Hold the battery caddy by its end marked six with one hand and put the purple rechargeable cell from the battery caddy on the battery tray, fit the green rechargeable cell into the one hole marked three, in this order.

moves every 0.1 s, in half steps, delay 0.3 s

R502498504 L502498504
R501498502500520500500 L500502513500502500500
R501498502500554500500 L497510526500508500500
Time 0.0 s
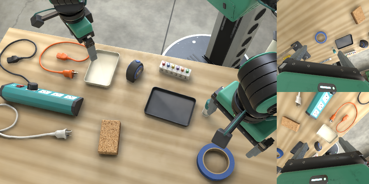C561 R454668384500600500443500582110e452625476 L545646305500600500443500582110e635594332

R500498504500584500500 L494516541499512503500
R500498504500602500500 L492520551499516503460
R502498504498610501500 L493524557499518503460
R501498502498612501500 L492526560499518503460
R499498503500612500500e507482496 L492526560500518504460
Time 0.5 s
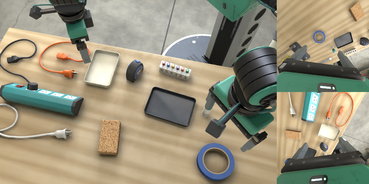C561 R454668384500600501482500598110e452624476 L544649310499600500449500586109e636595332

R499498503500614500500 L490526561500518504466
R502498504500614500500 L492526560501518502500
R502498504500614500500 L493528562501520502500
R500498504500614500500 L491528563502520504500
R501498502500614500500 L493528562500518504500
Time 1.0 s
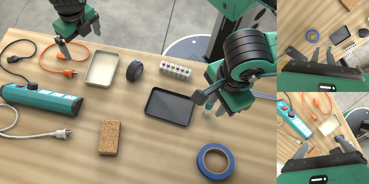C561 R453668384500600501574500567110e453620477 L542656325496600499463499593026e637596332

R501498502498612501500e510478497 L492526560499518503500
R501498502499612503500 L492526560499520503500
R500496504500608500500 L491526563501520502500
R502498504500600500460 L491528563502518504500
R516504510501580497460 L490528561502518504500
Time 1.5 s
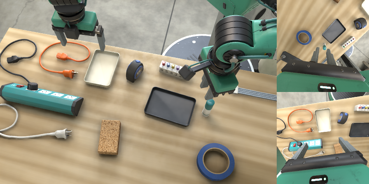C561 R454668384500600500592500462110e456614477 L539664342494600500482499598026e634595331

R543516519502554490460 L492526560500520504500
R561522528501538484463 L493526562499520503500
R567526532503534483500 L491528563499518503500
R568526529503534483500 L490528561499518503500
R570526528502536481500e490504521 L492528560502518504500
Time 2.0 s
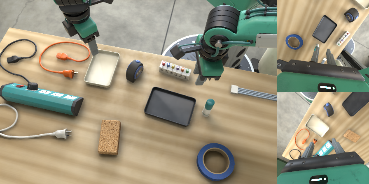C561 R459670386505600501553498415053e456612478 L536671356492600501498498600026e629594331

R570526528502536481500 L492526560502520504500
R568524529502536481500 L493526562500520504500e452494502
R568526529502534481500 L493528562499520503500e447508493
R568526529503534483500 L491530558499518503500e444528481
R569528526503534483500 L490534556501518502500e439540472
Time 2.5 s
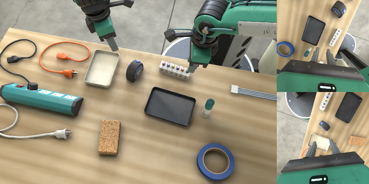C561 R477678393520598499523494403045e453613485 L534679371490599503515499599026e619590332

R567528523502536481500 L491538554502518504500e438530484
R563534520502536481500 L491544549502518504500e437514495
R562538516502534481500 L492546542500518504500e437508504
R559544511503534483500 L492548533499514503500e441520498
R554550505503536483500 L494548523e449538487
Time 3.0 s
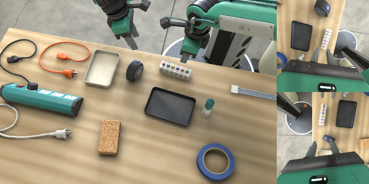C561 R494685399534594492490495401045e451615491 L531689385488599504531500595026e604595329

R547552497500528487500 L494542514e459540485
R539552494500516491500 L496534506
R527538496 L497522504
hold
hold
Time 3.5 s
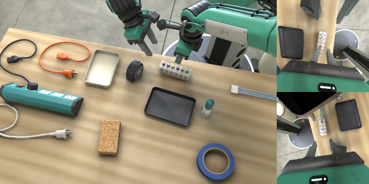C561 R508698400543589483462500407045e449619491 L529701392487599505538500592026e590601328

hold
hold
R501500502
hold
hold
hold
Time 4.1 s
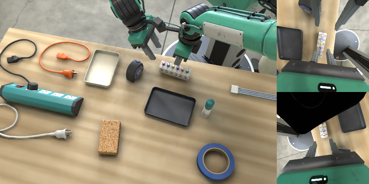C561 R510702400544588482461501408045e449621488 L529703392487599505538500592026e588602327

R511514495 L502502499
R522530485 L501508497500502500500
R527542482 L500512496
R527546482498500501500 L499512494
R525544488 L500510496
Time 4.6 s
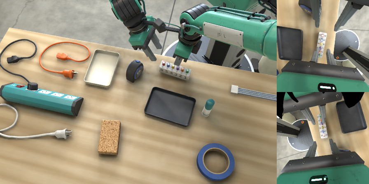C561 R512704399544588482462501408045e449621487 L529703392487599505538500592026e588602327

R522538491 L499510498500502500500
R517528494 L499510498
R512520496 L499508498
R506510499
hold
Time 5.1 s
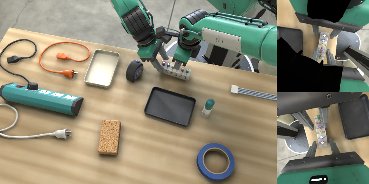C561 R518715395543588482462500408045e451625477 L528707390487599506540500592026e587604326

hold
R500498504500500500460
R499498503500500500460
R501498502500500500465
hold
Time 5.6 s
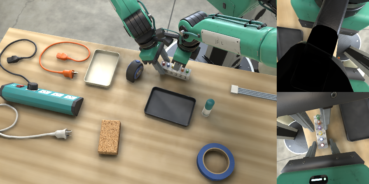C561 R519717394544588482462500408044e452627475 L528708390487599506540500592026e587605326

hold
hold
R501500502
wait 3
L502512499
L502522499
L502524499
L501516502
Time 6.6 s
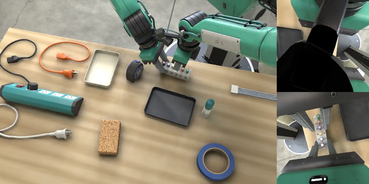C561 R519717394544588482462500408031e452627475 L528708390487599506540500592026e587605326

hold
L502502504
hold
L501498502500502500474
hold
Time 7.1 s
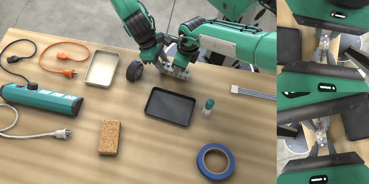C561 R519717394544588482462500408031e452627475 L528712389487599506540500592026e585607326

hold
hold
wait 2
L501482502e510498497
L501460502e522486500
L501442502e532478502
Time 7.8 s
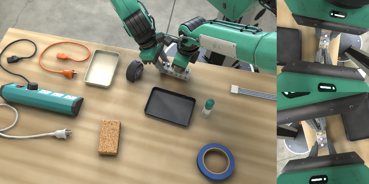C561 R519717394544588482462500408031e452627475 L528712389487599506541500591009e585607326

L498436496e537478502
L491448469e547492492
L483464435e558510482
R501500502 L477482409e559528475
L474494397e551534477
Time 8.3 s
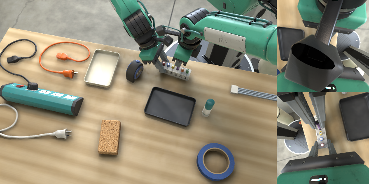C561 R519717394544588482462500408031e452627475 L528701388487599506541500591009e594603325

L472508393e539536479
L475520399e524536481
L482538428
L489552461
L496538487
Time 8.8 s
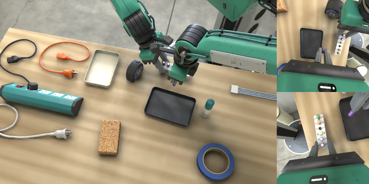C561 R519717394544588482462500408031e452627476 L522698366488599507541499591009e606609321

hold
hold
hold
hold
hold
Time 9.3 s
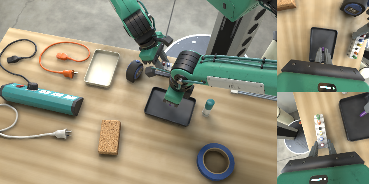C561 R519717394544588482462500408031e452627475 L520707355488599506541500591009e606615318

hold
L500498504
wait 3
L499514503
L499528503
L501528502
L501518502
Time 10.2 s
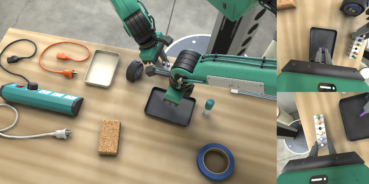C561 R519717394544588482462500408031e452627475 L520707355487599506541500591009e605615318

hold
hold
L502500504500500500517
hold
hold
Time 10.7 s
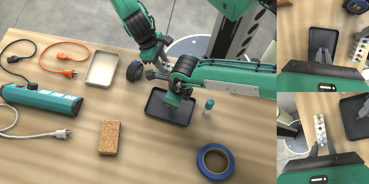C561 R519717394544588482462500408031e452627475 L520712355487599506541500591009e603616318

hold
L501496502
L501480502
L503460505
L513450527
L528454553e512480507
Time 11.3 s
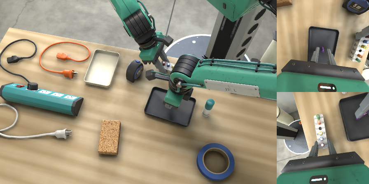C561 R519717394544588482462500408031e452627475 L520712355487599506541500591026e603616318

L543472579e504482507
L551490593e489480510
L554500600e477478512
L551504595e467480514
L541518574e462490510
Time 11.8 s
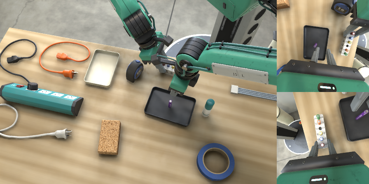C561 R519717394544588482462500408031e452627475 L525703365487599506541500591026e607611320

L527530549e460502504
L512524525
hold
L501500502
L501498502500498500500
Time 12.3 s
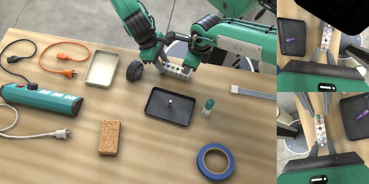C561 R519717394544588482462500408031e452627475 L536706385487599505541500591026e599607322

hold
L501498502
hold
hold
L500500500
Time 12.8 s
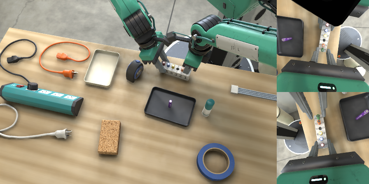C561 R519717394544588482462500408031e452627475 L537708386487599506540500592026e597608322

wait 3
L501510502
L501522502
L501524502
L502516504
L502508504
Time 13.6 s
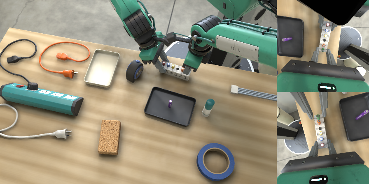C561 R519717394544588482462500408031e452627475 L537709386487599506540500592026e597608322

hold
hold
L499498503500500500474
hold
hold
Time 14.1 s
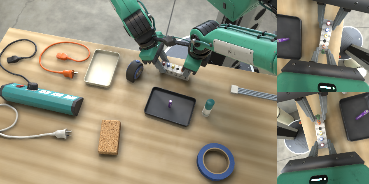C561 R519717394544588482462500408031e452627475 L537713386487599506540500592026e595610322

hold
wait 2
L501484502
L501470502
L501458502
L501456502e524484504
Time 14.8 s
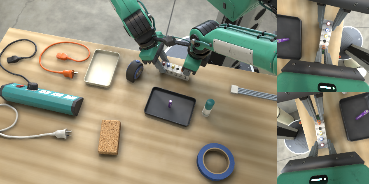C561 R519717394544588482462500408031e452627475 L537713386487599506540500592009e595609322

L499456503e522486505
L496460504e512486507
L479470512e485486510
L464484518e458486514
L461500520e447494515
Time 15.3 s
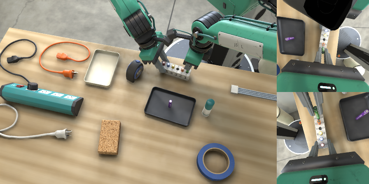C561 R519717394544588482462500408031e452627475 L537703386487599506540500592009e600605323

L470510515e454502511
L485510510e473506504
hold
hold
hold
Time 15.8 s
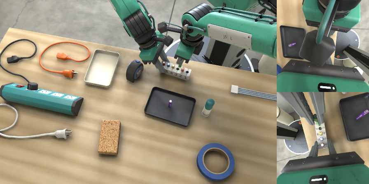C561 R519717394544588482462500408031e452627475 L529700389488599506540500592009e593602326

L499512503
L499526503498500501500
L501528502
L501520502
L501510502
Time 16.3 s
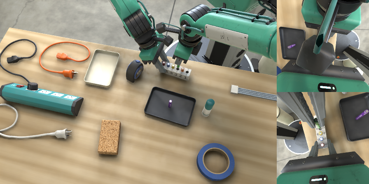C561 R519717394544588482462500408031e452627475 L528702389487599506540500592009e591603326

hold
hold
hold
L501514502
L501530502
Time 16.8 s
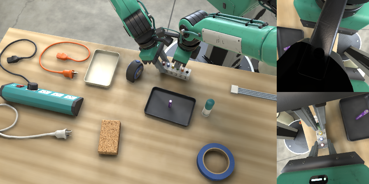C561 R519717394544588482462500408031e452627475 L528707389487599505540501592009e588604326

L501532502
L501522502
L502510504
hold
hold
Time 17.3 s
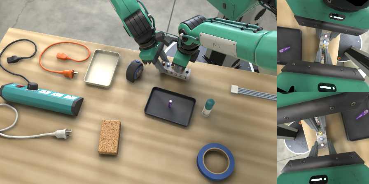C561 R519717394544588482462500408031e452627475 L528712389487599505540501592009e585607326

L501502502500500500517
hold
hold
hold
R500500500500502500522 L502498504e500508496
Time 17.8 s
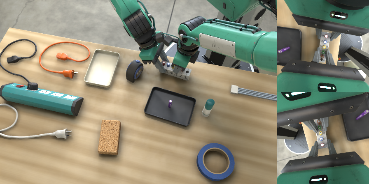C561 R519717394544588482462500407031e452627475 L528713389487599505540501592026e584607326

L502482504
L501460502
L504432500
L513414498e559468502
L520402495e575472499
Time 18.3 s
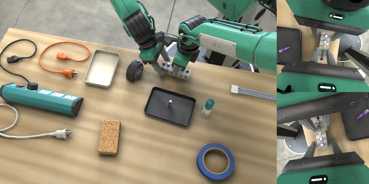C561 R519717394544588482461500408053e452627475 L528711389487599505540501592026e585607326

R499494503 L526400489e582478499
R487474506 L528408488e579484501
R477448512 L525422492e563490502
R468430516 L514452497
R465420520 L504482500
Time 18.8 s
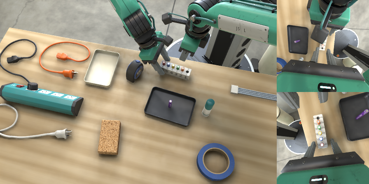C561 R518715395543588482461500408053e451626477 L533685387486599505540501592026e606598326

R463416520 L501498502
R466418517
R470426515
R476438514 L501498502
R487462509
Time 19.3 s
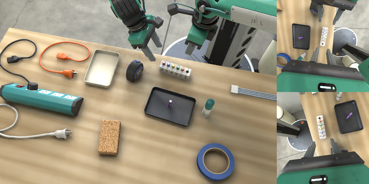C561 R509698398543588482461500408053e450620487 L535679386487599505540500592026e611598327

hold
hold
hold
hold
hold
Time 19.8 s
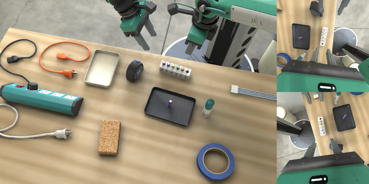C561 R505687400544588482461500408053e449615494 L535679386487599505540500592026e611598327

R502498504
hold
hold
hold
hold
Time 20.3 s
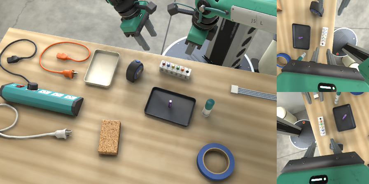C561 R505687400544588482461500408053e449615494 L535679386487599505540500592026e611598327

hold
hold
hold
hold
hold
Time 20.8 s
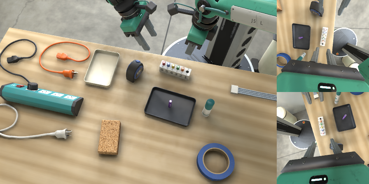C561 R505687400544588482461500408053e449615494 L535679386487599505540500592026e611598327

done
